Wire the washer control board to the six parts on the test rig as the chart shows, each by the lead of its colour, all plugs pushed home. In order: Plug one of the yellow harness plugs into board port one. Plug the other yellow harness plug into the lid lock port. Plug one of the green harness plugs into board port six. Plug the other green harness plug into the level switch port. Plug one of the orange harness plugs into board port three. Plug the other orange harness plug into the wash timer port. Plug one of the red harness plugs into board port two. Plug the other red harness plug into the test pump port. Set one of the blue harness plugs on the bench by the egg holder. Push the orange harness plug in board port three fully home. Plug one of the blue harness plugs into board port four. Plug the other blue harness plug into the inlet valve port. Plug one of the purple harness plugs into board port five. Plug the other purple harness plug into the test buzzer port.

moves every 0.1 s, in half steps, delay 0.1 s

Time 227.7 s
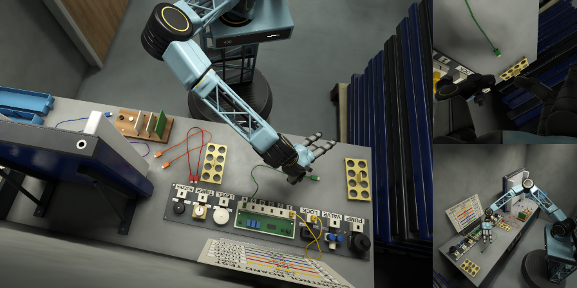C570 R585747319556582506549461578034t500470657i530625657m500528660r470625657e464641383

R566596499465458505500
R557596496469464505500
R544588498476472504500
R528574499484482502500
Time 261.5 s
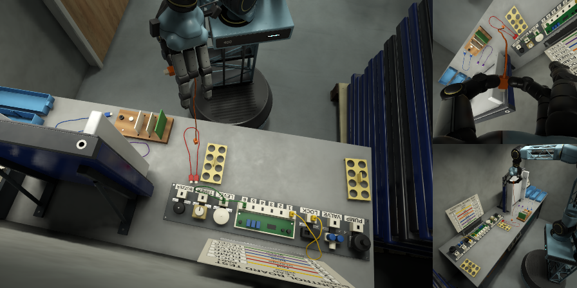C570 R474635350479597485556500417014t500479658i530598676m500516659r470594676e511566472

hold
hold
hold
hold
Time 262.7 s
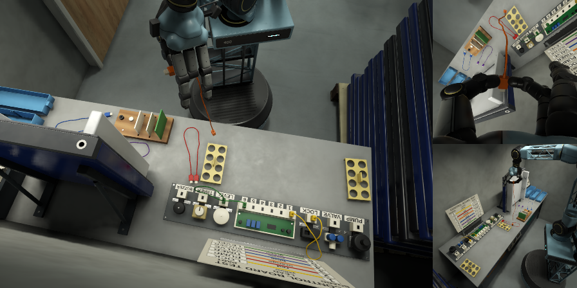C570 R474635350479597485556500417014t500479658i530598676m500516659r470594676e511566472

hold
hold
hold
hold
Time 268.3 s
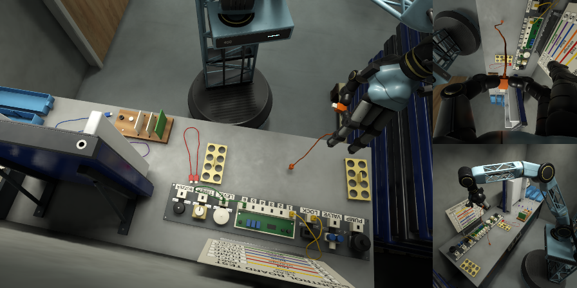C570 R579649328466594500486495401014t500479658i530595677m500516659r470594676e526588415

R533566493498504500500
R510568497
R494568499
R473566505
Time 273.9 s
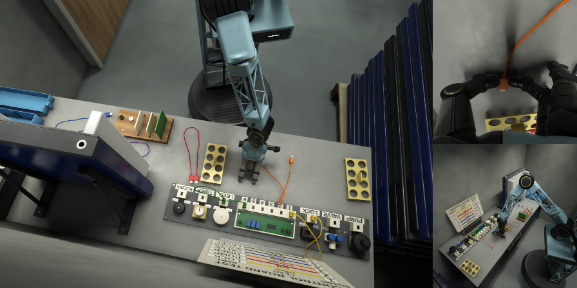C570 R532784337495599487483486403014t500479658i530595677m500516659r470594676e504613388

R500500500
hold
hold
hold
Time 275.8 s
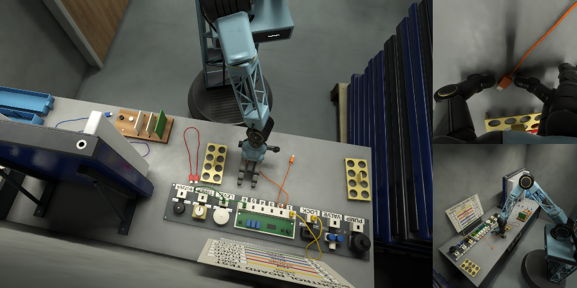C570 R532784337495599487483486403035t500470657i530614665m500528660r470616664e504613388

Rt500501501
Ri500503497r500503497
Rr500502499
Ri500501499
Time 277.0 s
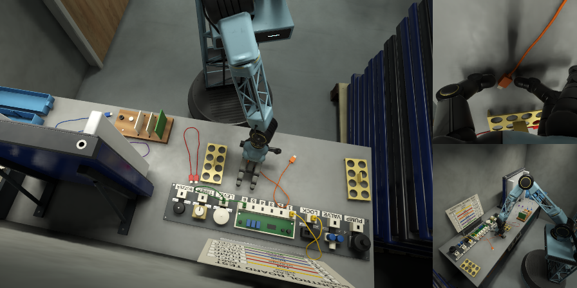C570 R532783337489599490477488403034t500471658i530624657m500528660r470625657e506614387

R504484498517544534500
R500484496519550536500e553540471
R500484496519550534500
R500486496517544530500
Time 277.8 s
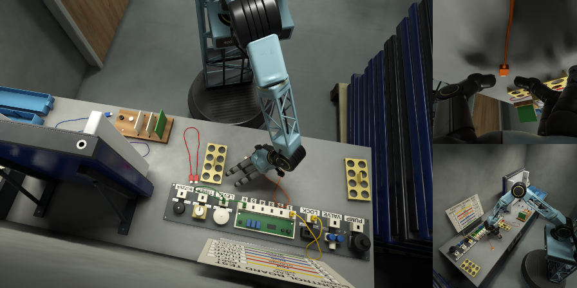C570 R531778337458588523434488426034t500471658i530624657m500528660r470625657e523626379

hold
hold
hold
hold
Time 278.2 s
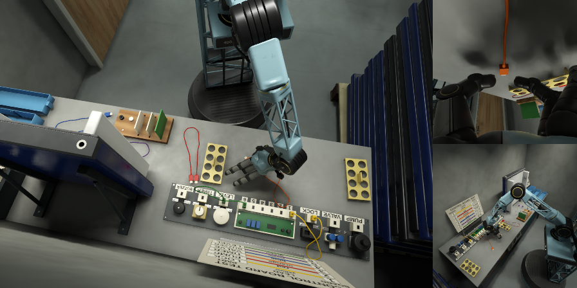C570 R532777337457586527431488429034t500471658i530624657m500528660r470625657e524628378

R500504500
R500508498
R500512498
R500512498
R500512500
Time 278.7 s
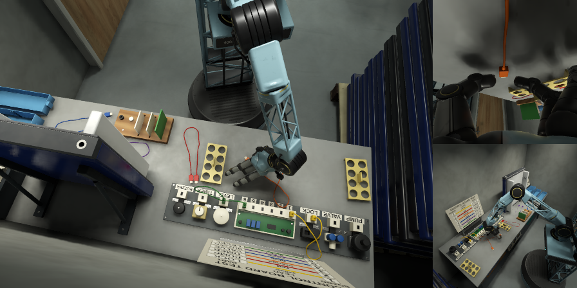C570 R532779337457586528431488429034t500471658i530624657m500528660r470625657e524629377

R500512500
R500512500
R500512500
R500512502
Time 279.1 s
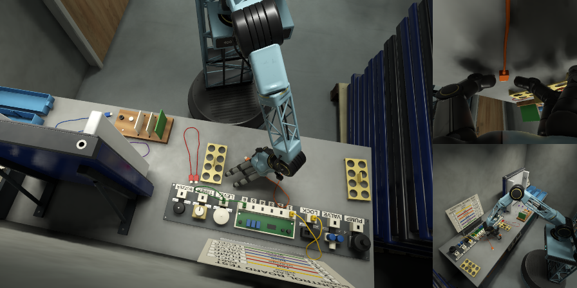C570 R532782336457586527431488429034t500471658i530624657m500528660r470625657e525630376

R500514502e497512494
R500512500e495512493
R498512500
R500500500
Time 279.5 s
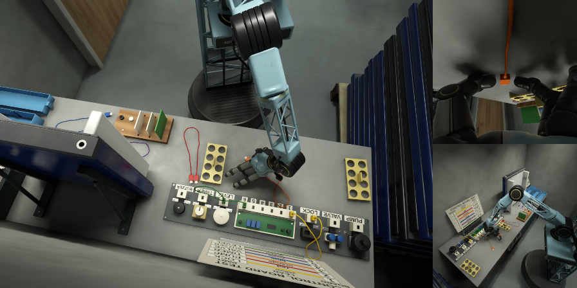C570 R532784337457586528431488429034t500471657i530624657m500528660r470625657e524632375

Rt500499501
hold
hold
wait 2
R498500500t500501500m500498500
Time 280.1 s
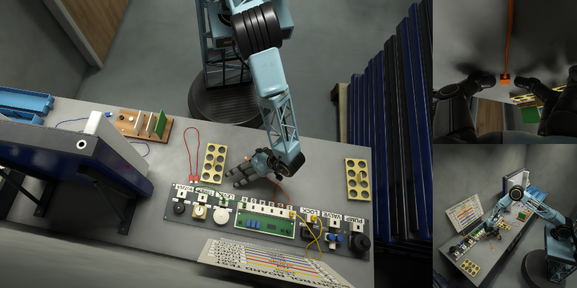C570 R532784337457586528431488429034t500471658i530624657m500528660r470625657e524632375

Rt500504500m500495500
hold
R500502500t500504500m500495500
Rt500503500m500495500
Rm500495500
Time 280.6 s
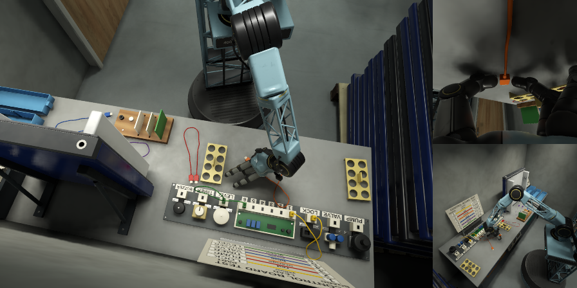C570 R532784337457586527431488429024t500475658i530624657m500522660r470625657e524632375

Rt500503500m500495500
Rt500503500m500495500
Rt500504500m500495500
Rt500503498i500499501m500494497r500499501
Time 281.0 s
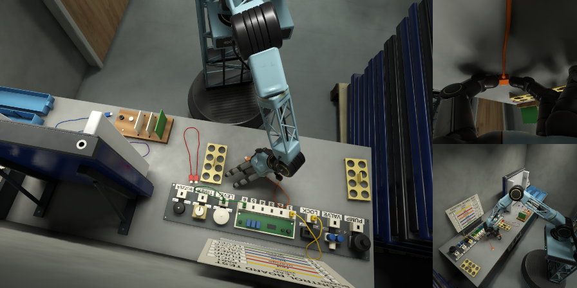C570 R532784337457586527431488429017t500477658i530624657m500517660r470625657e524632375

Rt500509495i500496504m500484490r500496504
Rt500516490i500493506m500474482r500493506
Rt500512493i500492506m500479487r500491508
Rt500511495i500492506m500483492r500489508
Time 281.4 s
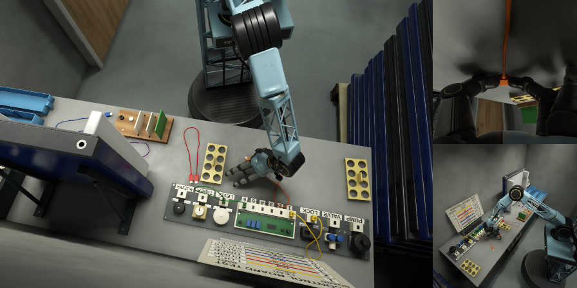C570 R532784337457586527431488429014t500478657i530620661m500516659r470618662e524632375

R500500500t500508496i500492506m500487494r500491506
R500502500t500509496i500492505m500485493r500493505
Rt500511495i500492505m500482491r500493504
Rt500513493i500492505m500480488
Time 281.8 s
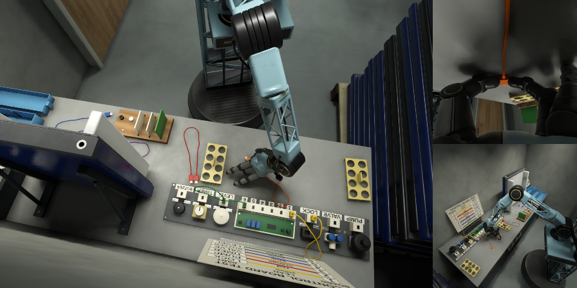C570 R532784336457586527431487429014t500478657i530614665m500516659r470609670e525632375

R500504500502500500500t500515492i500492505m500477486r500498501
Rt500516491i500492505m500475484r500496502
Rt500518490i500492505m500472482r500496502
R500504502i500492505
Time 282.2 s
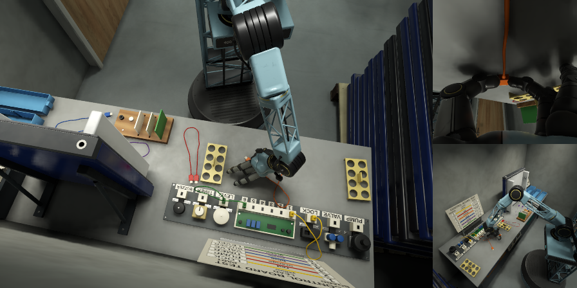C570 R532784336456586527431487429014t500479657i530613666m500515659r470602673e525632375

Rr500497501
Ri500492505r500497501
Rr500497501
Ri500499501r500503499
Ri500514489r500517490
Ri500516487r500517489
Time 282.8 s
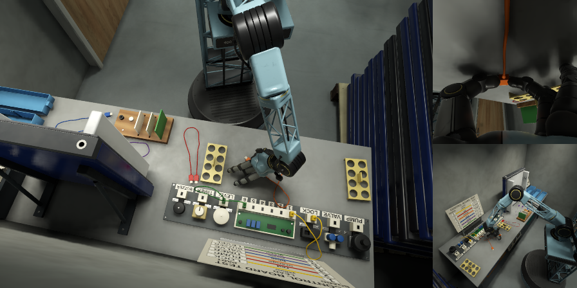C570 R532784336456586527431487429013t500479657i530613666m500516659r470600674e525632375

Ri500515487r500517489
Ri500507493r500515488
Ri500500499r500511491
Ri500497503
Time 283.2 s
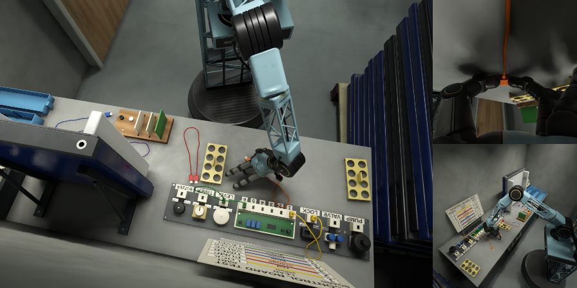C570 R532784336457586528431488429013t500479657i530629653m500516659r470621660e525633375

Rr500506494
hold
hold
R500496502
R500486500
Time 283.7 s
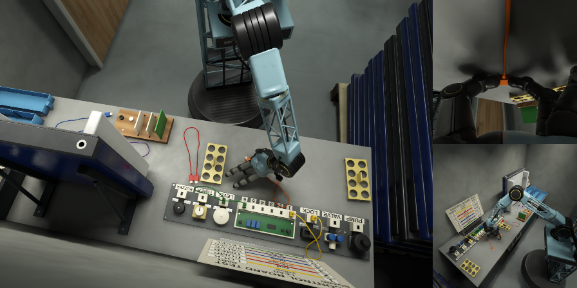C570 R532784336457586528431488429013t500479657i530626655m500516659r470623659e525633375

R501468492494500497500
R502454482486498495500
R503442466475498491500
R507434450465496487500
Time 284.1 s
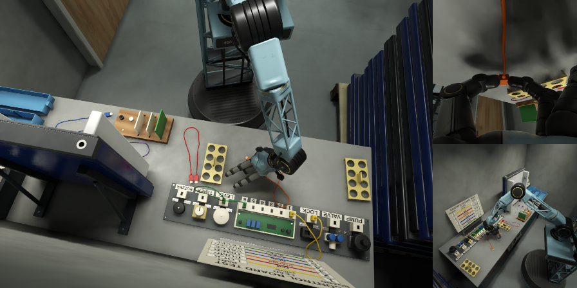C570 R532779335458587524431486429013t500479657i530626655m500515659r470623659e524627378

R510430435456492482500e482414559
R511432425448490475500e480416564
R514438417445486470500e482424565
R516444417445484466500e486434559
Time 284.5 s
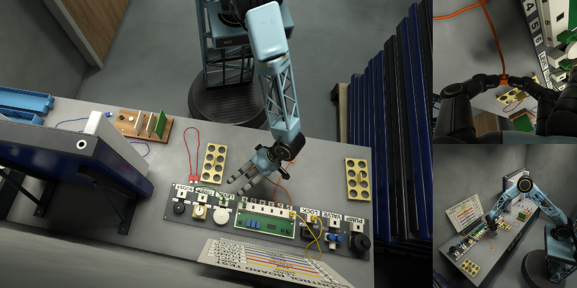C570 R534764320471595491432473432013t500479657i530626655m500515659r470623659e521612389

R520450424451482465500e489450547
R519458432457482464500e493464533
R520468438463480464500e504478522
R520476444468480463500
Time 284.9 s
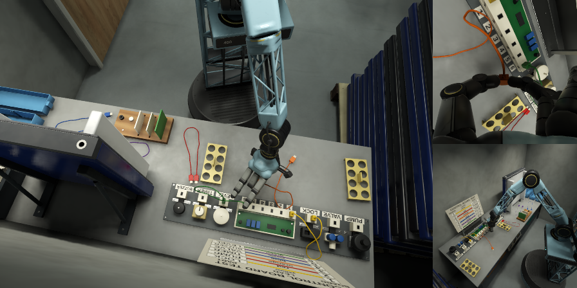C570 R538755304495591459433467434013t500479657i530626655m500515659r470623659e519602398

R521480448471478463500
R523482446474472459500
R524486442476466455500
R520496444483462452500e427554447
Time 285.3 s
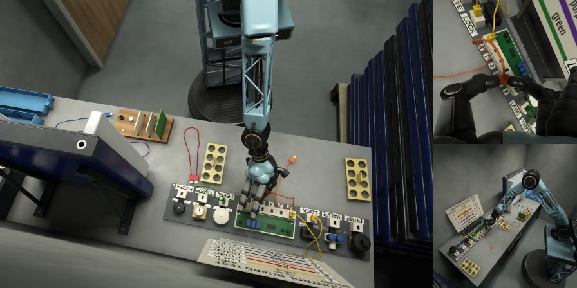C570 R544750293525580445437470428013t500479657i530626655m500515659r470623659e522601399

R523504452491460453500e426570438
R524512460496456455500e430586433
R517520466502454458500
R513530473508456461500e457612427
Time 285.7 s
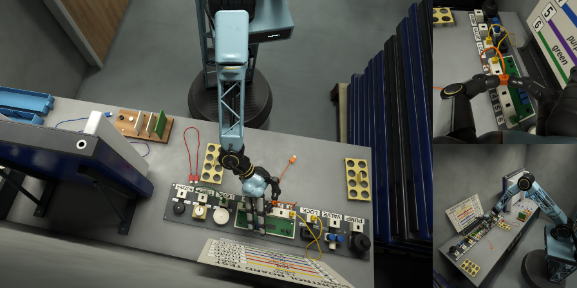C570 R550751284561564454453483414013t500479657i530626655m500515659r470623659e508613388

R512540479513460467500e477616431
R509546487512466475500
R503546492510476483500
R500538496505486488500
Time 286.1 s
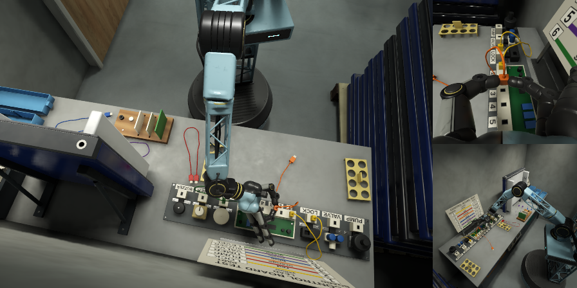C570 R552758281582553477475497403013t500479657i530626655m500515659r470623659e503634375

R500528498503494494500
R500518498
hold
hold
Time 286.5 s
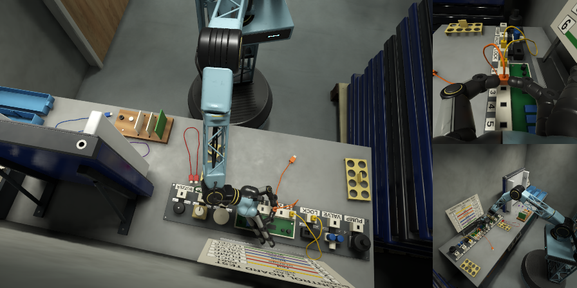C570 R552763280585550482479500402013t500479657i530626655m500515659r470623659e501644371

R500500500
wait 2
R498504500500502502500
R496508502
R496510502500502504500
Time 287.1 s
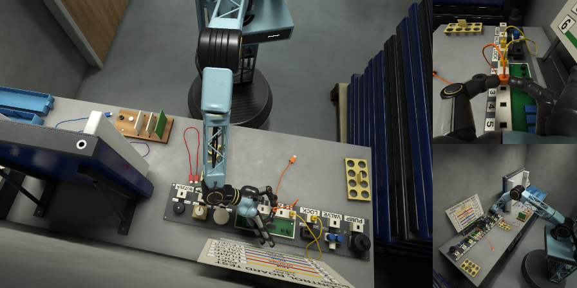C570 R552763280584551481479500402013t500479657i530626655m500515659r470623659e501644371

R496512500500502504500
R498510500498504504500
R498512502500504504500
R498512502
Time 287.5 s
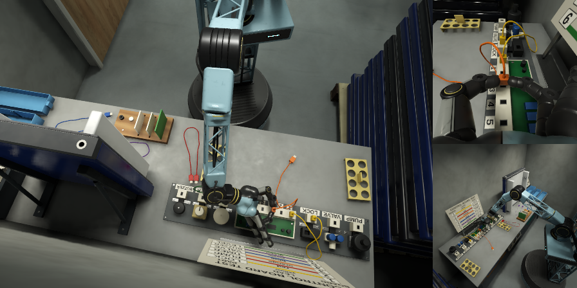C570 R552765280583552480477499403013t500479657i530626655m500515659r470623659e502644371

R500514500
R500514500
R500500500500500500500
hold
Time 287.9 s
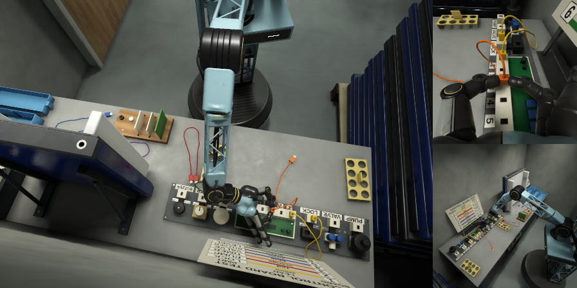C570 R551768280581554479476499403013t500479657i530626655m500515659r470623659e502644370

hold
hold
hold
hold
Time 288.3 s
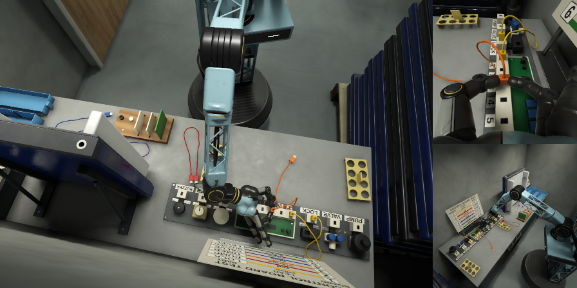C570 R551768280581554479476499403013t500479657i530626655m500515659r470623659e503644371

hold
R502504500498500498500
R502508500
R502512500
R500514500
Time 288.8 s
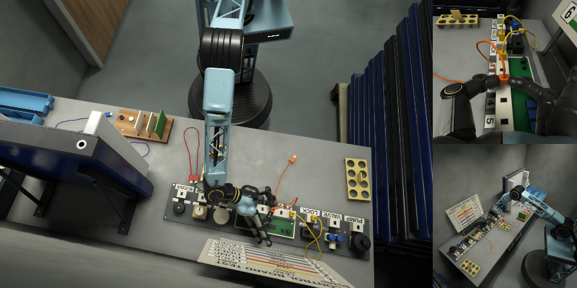C570 R551768280581554479476498403013t500479657i530626655m500515659r470623659e503644370

R500500500500500500500
R500500500
hold
hold
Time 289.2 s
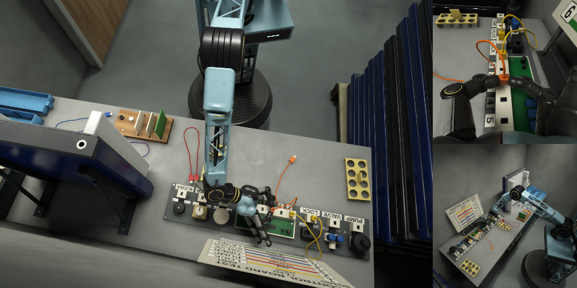C570 R551768280581555478475498403013t500479657i530626655m500515659r470623659e503644371

hold
hold
hold
R502504500500498496500
R502508498
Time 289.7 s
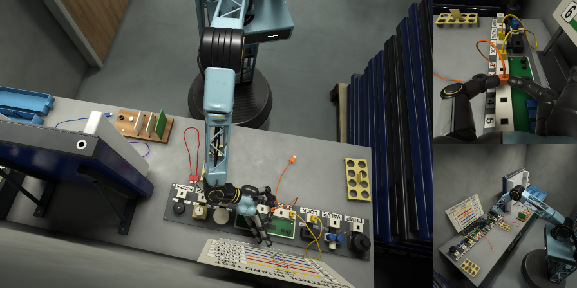C570 R551768280581555478475498403013t500479657i530626655m500515659r470623659e503644371

R502512498500500498500
R502516500
R502518500
R502522498
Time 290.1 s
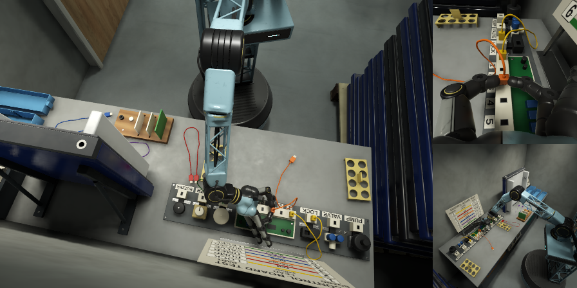C570 R551769280581554479476498403013t500479657i530626655m500515659r470623659e503645370

R502522500
R504522498
hold
hold
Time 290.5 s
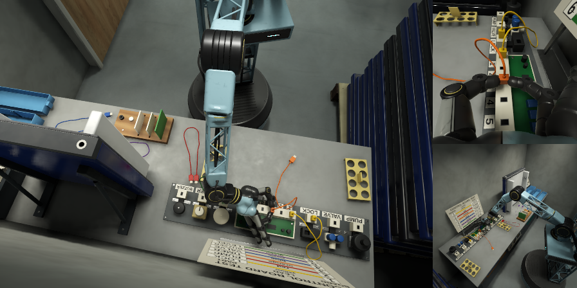C570 R551770280581555478475498403013t500479657i530626655m500515659r470623659e503646370

hold
hold
hold
hold
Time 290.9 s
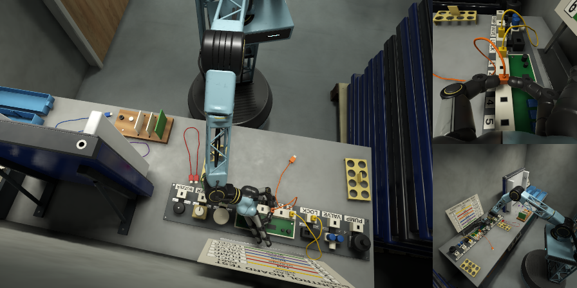C570 R551771280581555478475498403013t500479657i530626655m500515659r470623659e503646370

R504516498
R504520498
R504524498
hold
